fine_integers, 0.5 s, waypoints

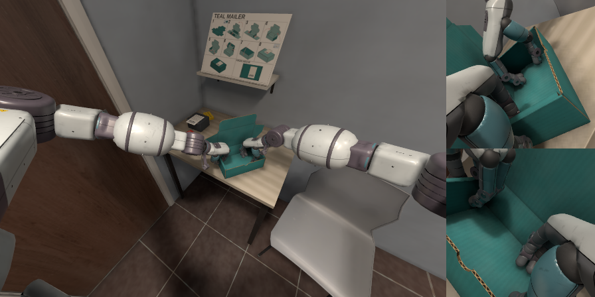R 793 59 802, 1 1 -100, 50 87 1, 41, tips 20 29 152, 29 91 154, 6 90 154. L 708 200 823, 22 8 -97, -76 65 -12, 3, tips 21 -39 153, 26 -66 151, 8 -58 80. Base. Head 18 44. Camera 198 25 1425, 69 22 -69, 30 -95 0
79285,5904,80236,8113,30315,202,4052,2030,2944,15173,2940,9120,15417,632,8951,15423,70754,19993,82272,-12310,26277,-266,270,2134,-3911,15256,2571,-6619,15090,827,-5823,8042,0,0,0,3061,7639

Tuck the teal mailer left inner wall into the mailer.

79330,5599,77936,8133,30349,164,4562,2156,2594,15278,2948,9096,15442,531,9098,15434,71192,19941,79866,-12365,26289,-278,0,2234,-5011,14956,2474,-6755,15171,841,-5623,7842,-3,-5,0,3061,7639
